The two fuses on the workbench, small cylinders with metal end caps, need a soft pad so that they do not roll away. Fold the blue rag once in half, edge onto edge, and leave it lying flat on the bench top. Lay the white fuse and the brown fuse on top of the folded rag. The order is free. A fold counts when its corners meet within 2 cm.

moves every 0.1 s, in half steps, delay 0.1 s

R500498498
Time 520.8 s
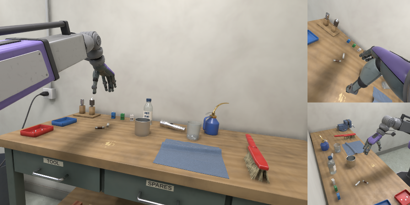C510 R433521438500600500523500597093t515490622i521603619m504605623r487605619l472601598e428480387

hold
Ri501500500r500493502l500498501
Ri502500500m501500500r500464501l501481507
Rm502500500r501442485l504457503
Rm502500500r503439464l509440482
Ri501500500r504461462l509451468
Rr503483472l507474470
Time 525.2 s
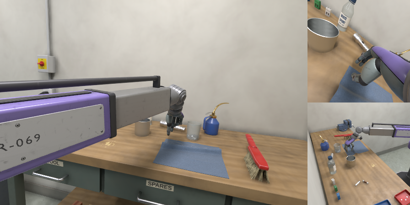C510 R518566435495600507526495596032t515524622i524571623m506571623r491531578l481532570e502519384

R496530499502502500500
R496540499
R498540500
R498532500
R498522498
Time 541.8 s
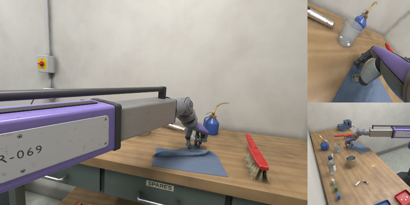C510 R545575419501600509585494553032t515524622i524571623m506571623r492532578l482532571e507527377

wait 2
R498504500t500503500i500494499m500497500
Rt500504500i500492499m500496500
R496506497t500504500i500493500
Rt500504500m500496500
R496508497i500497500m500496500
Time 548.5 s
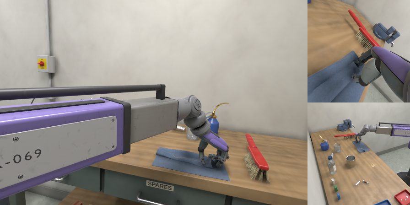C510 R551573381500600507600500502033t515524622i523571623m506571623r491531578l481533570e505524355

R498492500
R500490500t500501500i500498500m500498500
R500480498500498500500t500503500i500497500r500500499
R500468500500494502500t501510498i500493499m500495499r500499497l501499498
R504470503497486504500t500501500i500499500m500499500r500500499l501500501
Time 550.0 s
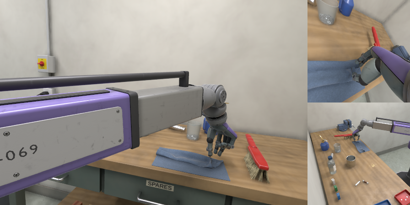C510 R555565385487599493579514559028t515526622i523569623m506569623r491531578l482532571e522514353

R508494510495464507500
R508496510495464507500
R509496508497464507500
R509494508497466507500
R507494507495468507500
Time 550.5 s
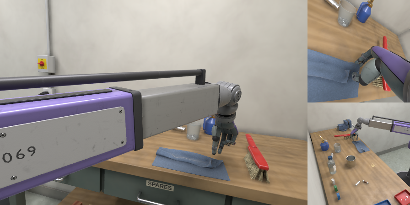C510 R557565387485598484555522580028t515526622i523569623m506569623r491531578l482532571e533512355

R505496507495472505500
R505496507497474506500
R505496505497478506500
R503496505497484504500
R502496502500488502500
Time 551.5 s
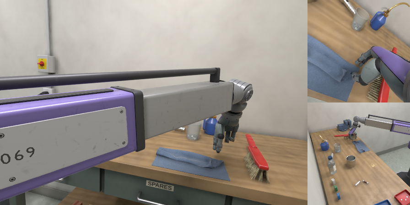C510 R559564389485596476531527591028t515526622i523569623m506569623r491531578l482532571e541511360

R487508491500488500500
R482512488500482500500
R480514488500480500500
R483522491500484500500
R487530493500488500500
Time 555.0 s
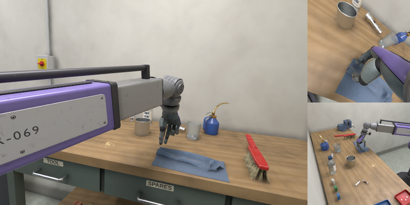C510 R507564400485596476531528591028t515526622i523569623m506569623r491531578l482532571e494511366

hold
hold
R504512501
R506526501
R506532499
R506530499
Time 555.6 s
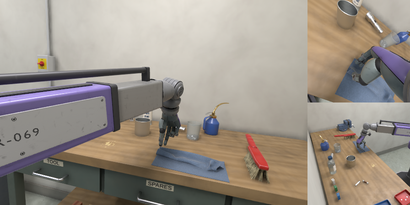C510 R508568400484596476530528591028t515526622i523569623m506569623r491531578l482532571e495515366

R504524499
R500518498
R496510487
R493502474
R489498463
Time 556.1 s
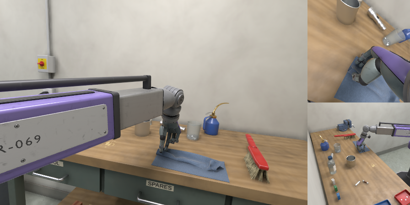C510 R508573399484596476530528591028t515526622i523569623m506569623r491531578l482532571e495519364

R485498459
R486500457
R486498457
R485492459
R489484463
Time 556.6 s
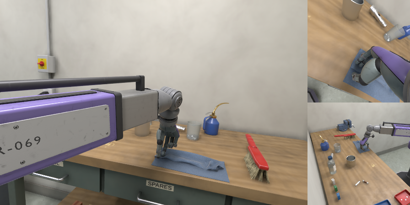C510 R505573388485596476530527591028t515526622i523569623m506569623r491531578l482532571e490519354

R493472474
R496466487500502500500t500501500i500497500m500498500
R503474507505504497500t500504500i500495500m500495500
R512486525511508496500
R516492536515510495500t500504500
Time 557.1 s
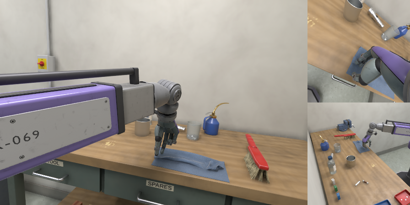C510 R504567386486597479533525591023t515528622i523565623m506566623r491531578l482532571e489514351

R517494538516512493500t500506498i500496499m500497499l501500499
R514496533516510493500t500500501i501500500m500500501l501500500
R513496529513510494500t500500501i500501500m500501500
R510496522511508496500l500500501
R507496518509506498500
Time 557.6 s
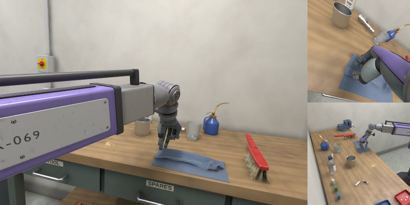C510 R508566395489599492542512590018t515531622i524564623m506564623r491531578l482532570e489516353

hold
hold
hold
R515500497501494496500t500503500i500499500m500499500
R534500492499490494500t500504499
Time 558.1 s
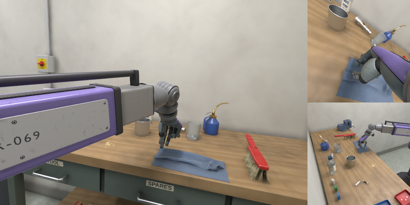C510 R509566397490599495543509590019t515531622i523564623m506564623r491531578l481532570e489516353

R553502488500484492500t501511496i500495499m500495498r500499497l501500498
R566502486500480490500t500501500i500498500m500498500r500500499l501501500
R578504484501476486500t500504499i500498500m500498500l501500500
R589504480499472485500t501508497i499496499m500496499r500499496l501500498
R594506479499470485500t500497501i500501500m500500501r500500501l500500501
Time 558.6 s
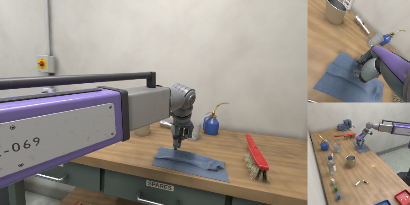C510 R526567394500600494528505596009t516538621i523561623m506561622r491531577l482532570e506517351

R593504481499472485500t499494502m500501501r500500501
R585504482501474486500i501503501
R576504484501476486500
R564508486500480488500
R553512488500484490500
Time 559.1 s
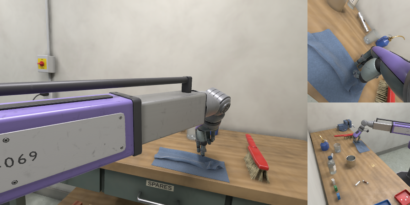C510 R548568390513599495504504600013t515534622i524562623m506561623r491531578l481532570e525519349

R536522491499488494500
R520528494501494496500
R509526498500498498500
R502520498t500499500i500501500m500501500
R499512496t500497500i500503500m500503500
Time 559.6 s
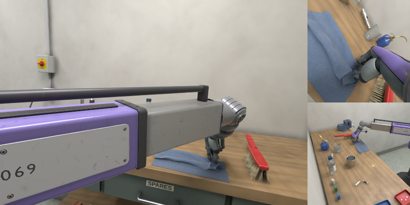C510 R556574388518598497497504600013t515534622i524562623m506561623r491531578l481532570e531524348

R497502493502500500500t500499500i500501500m500501500
R500500492t500496500i500504500m500504500
R500500492t500499500i500502500m500501500
R500500492t500496500i500505500m500504500
R500500492502500498500t500499500i500502500m500501500
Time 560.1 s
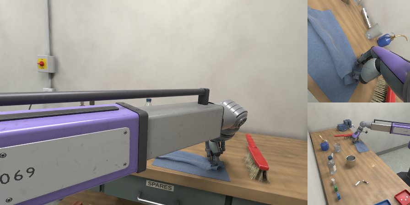C510 R556575387518598498497503600020t515531622i524566623m506565623r491531578l481532570e531525346

R500500492t500496500i500505500m500504500
R500500492t500499500i500502500m500501500
R500500492t500495500i500504500m500504500
R500500492t501498500i500501500m500501500
R500500492t501495500i499504499m500504500
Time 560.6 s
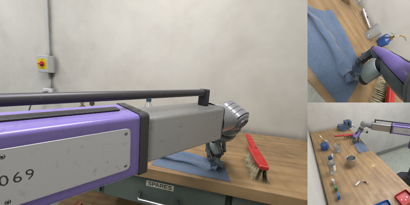C510 R556575385518598499497502600029t514526622i524572623m506569623r491531578l481532570e530525344

R500500492t500499500i499501499m500501500
R500500492500500500500t500496500i500504499m500505500
R500500492t500498500i500501500m500502500
R500498492t500494500i500505500m500505500
R500498492t500497500i500501501m500502500
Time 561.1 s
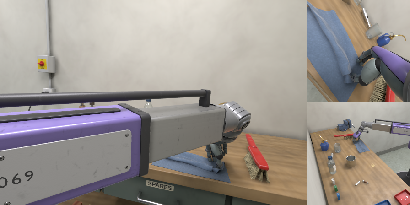C510 R556575383518598499497502600037t515523622i523576622m506573623r491531578l481532570e530525342

R500500492t500495500i500504500m500504500
R500500492t500498500i501500501m500502500
R500500492t500495500i501503500m500505500
R500498492t500498500i501499500m500501500
R500500492500500500500t500495500i500502500m500504500
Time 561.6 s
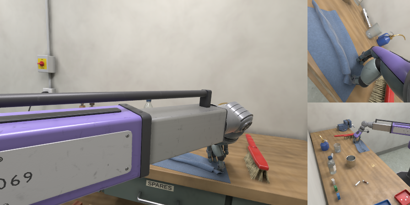C510 R556575381518598499497502600048t515517622i524581623m507579623r491531578l481532570e530525340

R500500492t500498500i500501500m500502500
R500500492t500495500i500505500m500505500
R500500492t500497500i500502500m500502500
R499498494t500494500i500505500m500505500
R499498494t500496500i500502500m500502500
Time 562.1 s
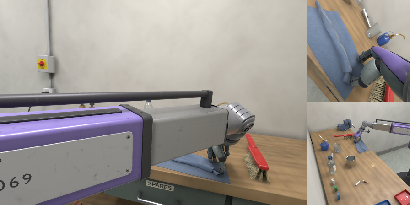C510 R556575379518598499497501600056t515513622i524585623m507583623r491531578l481532570e530525338

R500500492t500494500i500505500m500505500
R500500492502500500500t500498500i500503500m500502500
R500498492t500495500i500505499m500505500
R499498494t500493500i500508498m500507500
Rt500490500i500510498m500510500
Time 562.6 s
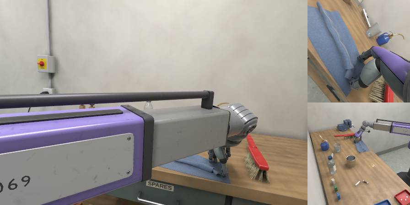C510 R556575377518598500497501600069t515506622i524592622m507589623r491531578l481532570e530525336

Rt500489500i500508498m500511500
Rt500489500i500507498m500511500
hold
hold
hold
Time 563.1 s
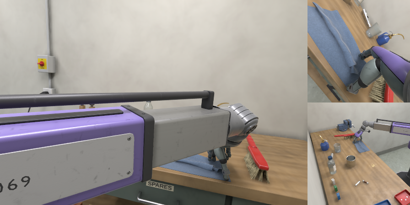C510 R556575377518598500497501600093t514491622i524603619m507604623r491531578l481532570e530525336

Rt501499500
R500498502
R504498513
R507498528
R507500538
R507500538
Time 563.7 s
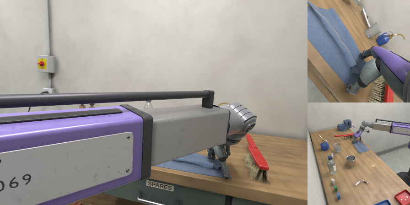C510 R557575382518598500497501600093t515490622i524603619m507604623r491531578l481532570e532525341

R508498532
R506490523
R502472511500500500500
R499458504498502502500t500503500i500498501m500498500
R497454506492508509500t500507500i500495502m500495500
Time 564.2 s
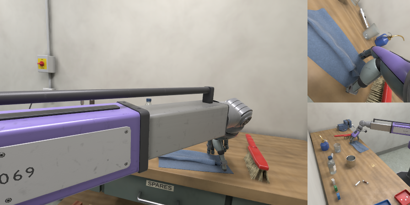C510 R558571387517599499497502600093t515490622i524603619m507604623r491531578l481532570e533521346

R498460510485512513500t500509500i500492503m500491500
R498476512482514519500t500510500i500490503m500490500
R497486514482516521500t500511500i500489502m500490499
R497492514482516519500t500511500i500489502m500490500
R498494512483512515500t500511500i500489501m500489500
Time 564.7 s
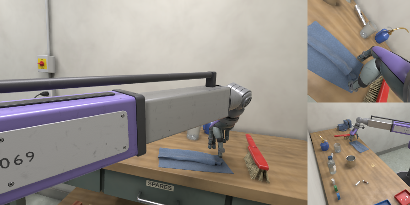C510 R557565390500599483509517598069t515506622i524588623m507590623r491531578l481532570e538513356

R499494508485510513500t500508500i500489500m500489500
R497494507490510512500t500506500i500491500m500489500
R497494506492508509500t500505500i500493500m500489500
R497496504495504505500t499505500i500495500
Rt499507500i500493500m500494500
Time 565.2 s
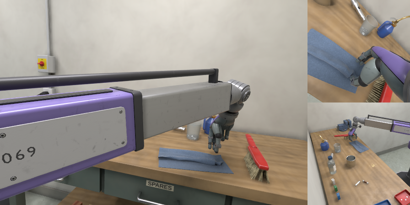C510 R557564392490596474514527595043t515517622i524575623m507573623r491531578l481532570e541511362

Rt500508500m500496500
Rt500508500
Rt501504499i499495499m500495499r500500499
Rt500500499i500499500m500499500r500500499
R500500498500496498500t500501500r500500499
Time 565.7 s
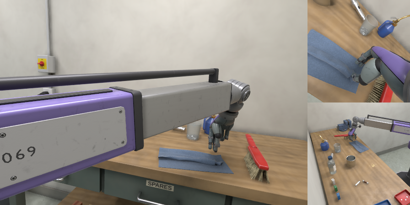C510 R557564392490596474514527595028t515525622i523567623m507567623r491531578l481532570e542511363

R503502496499490496500m500502500r500500501
R505506495500484492500r500500501
R505508495500480490500r500499500
R505510495500478490500r500500499
R503510494500478492500
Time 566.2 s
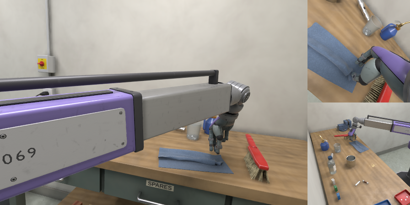C510 R558566391500596473502527596028t515526622i524569623m507569623r491531578l482532570e542513362

R503518494499482494500
R503526494499488494500
R503528496499492496500
R500522498500496498500
R502512488
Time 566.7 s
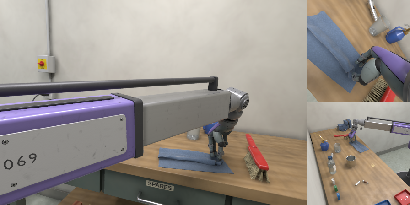C510 R560572390507596473493528596028t515526622i524569623m507569623r491531578l482532570e542518362

R505504474
R507500461
R509498451
R513498443
R512498445
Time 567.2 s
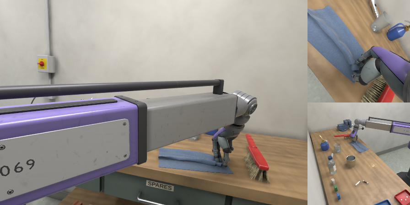C510 R562573380507596473493527596028t515526622i524569623m507569623r491531578l482532570e543518353

R513498443
R512498445
R512494445
R511488451
R507474463
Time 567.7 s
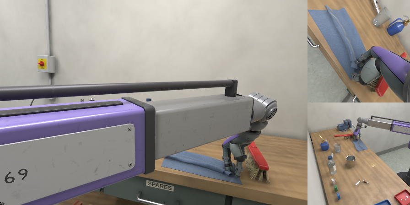C510 R566572366507596473493527596028t515526622i524569623m507569623r491531578l482532570e546518341

R504462480
R495460505
R486468530
R480480549
R479488559
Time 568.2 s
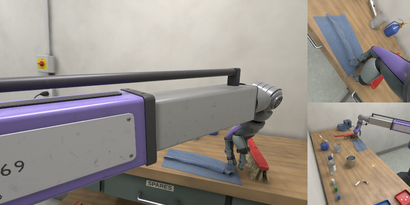C510 R564565370507596473493528596028t515526622i524569623m507569623r491531578l482532570e545511344

R479494555
R481496547
R483496535
R487498528
R493498515
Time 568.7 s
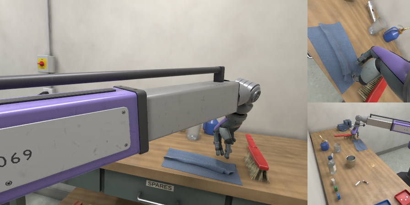C510 R560564381507596473493528596028t515526622i524569623m507569623r491531578l482532570e541510354

R497498506
hold
hold
R500500498500506498500
R501500496500512498500
R501500494500520498500
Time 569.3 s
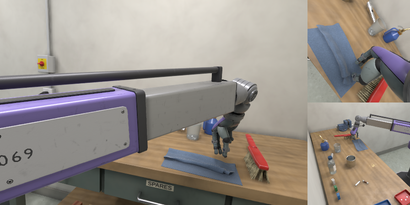C510 R560564382507596473496528596028t515526622i524569623m507569623r491531578l482532570e540511354

R503500493498526498500
R504502491498530498500
R506502489498534498500
R506502489498536498500
R506502489499536496500
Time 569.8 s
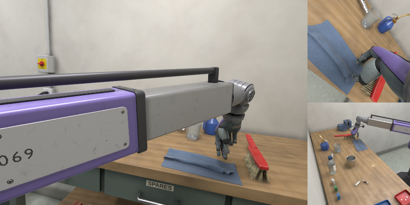C510 R561565380501596470521529593028t515526622i524569623m507569623r491531578l482532570e537511353

R504502489499536496500
R504502489499536496500
R504502489499536496500
R506502489499536496500
R506502489498536498500
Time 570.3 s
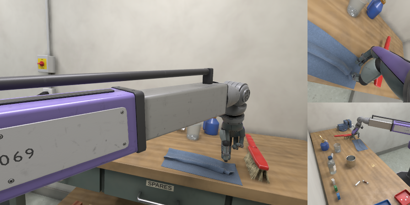C510 R562566377494595470551528581028t515526622i524569623m507569623r491531578l482532570e533512353

R506502489498536498500
R504502489498534498500
R504502491499530496500
R503504493498526498500
R503506494500522498500
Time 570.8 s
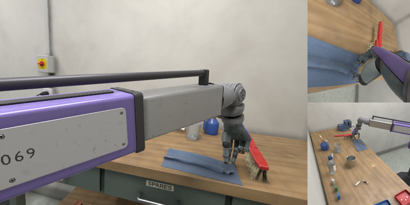C510 R563567375487595472573528562028t515526622i524569623m507569623r491531578l482532570e532513354

R501516494500516498500
R501524494498512498500
R500526498
R498522498500502500500
R492512490
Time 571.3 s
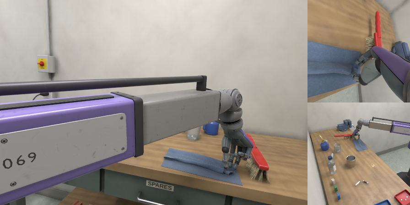C510 R564572374485595473580527553028t515526622i524569623m507569623r491531578l482532570e531518354

R487502483
R485492481
R486486479
R486482479
R487480481
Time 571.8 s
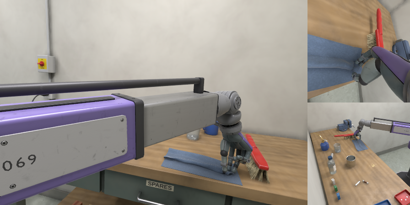C510 R561572370485595474580527553028t515526622i524569623m507569623r491531578l482532570e528517349

R487480483
R488484486
hold
R498496498
hold
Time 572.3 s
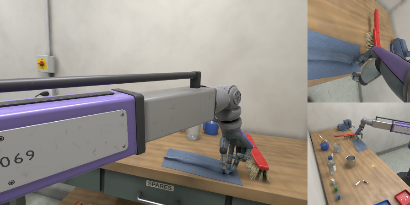C510 R559568366485595474580527553028t515526622i524569623m507569623r491531578l482532570e526515347

hold
hold
R505498505502496498500
R512500514507490495500
R517502519509486494500
R519504520509486494500
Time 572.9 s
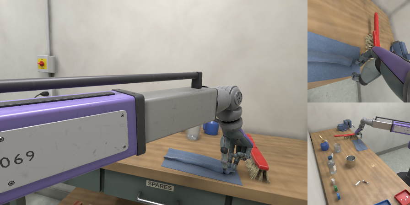C510 R561569369489597476578523559028t515526622i524569623m507569623r491531578l482532570e527515347

R517512517507488493500
R513520515507490495500
R506522509505492497500
R503518505
R500510500
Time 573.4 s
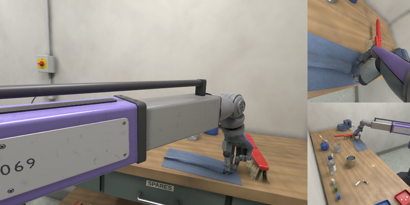C510 R565573373494598480573518566028t515526622i524569623m507569623r491531578l482532570e529520347

hold
R491498492
R486498489
R484498487
R486498487
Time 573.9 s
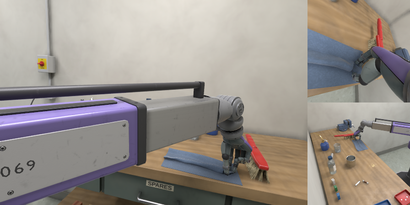C510 R562574371494598480573518566028t515526622i524569623m507569623r491531578l482532570e527521345

R492498490
hold
R498498500
hold
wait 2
R496500497505500495500t500501500i500497500
